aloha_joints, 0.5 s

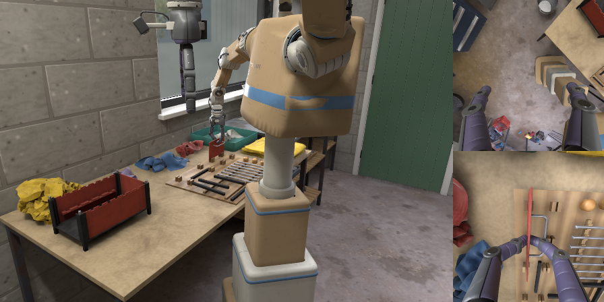R joints 36 79 -116 49 -11 31 -50, 98 -724 114, 0 0 -100, -76 65 0, 0, tips 0 -7 144, 0 6 145. L joints 157 42 -135 110 -84 44 -129, 320 360 560, 0 0 -100, 0 -100 0, 126, tips 0 75 146, 0 -74 147. Torso joints 724. Base. Camera 360 966 672, -17 -93 -34, -98 18 1
[2.744, 0.735, -2.356, 1.917, -1.462, 0.773, -2.257, 1.00, 0.000, 0.075, 0.146, 0.000, -0.074, 0.147, 0.621, 1.374, -2.024, 0.861, -0.198, 0.536, -0.874, 0.00, 0.000, -0.007, 0.144, 0.000, 0.006, 0.145, 0.724, 0.000, 0.000, 0.000]

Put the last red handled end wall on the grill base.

[2.743, 0.735, -2.356, 1.916, -1.461, 0.773, -2.257, 1.00, 0.000, 0.075, 0.146, 0.000, -0.074, 0.147, 0.710, 1.445, -2.027, 0.946, -0.289, 0.507, -0.946, 0.00, 0.000, 0.027, 0.118, 0.000, -0.041, 0.102, 0.724, 0.000, 0.000, 0.000]
